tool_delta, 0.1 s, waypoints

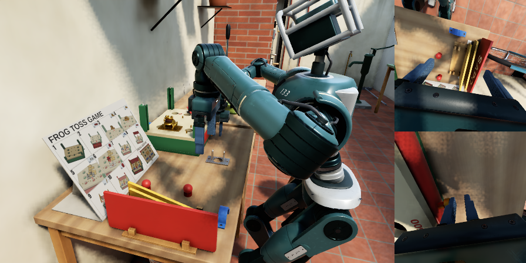R 108 517 1151, 1 100 0, 96 -1 -27, 20. L 26 282 590, -1 100 0, -28 0 -96, 110. Base. Camera 563, 0 40 91, 100 -1 0

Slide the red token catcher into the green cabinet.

R501504497502500500501 L499500500501501500500 B500500500
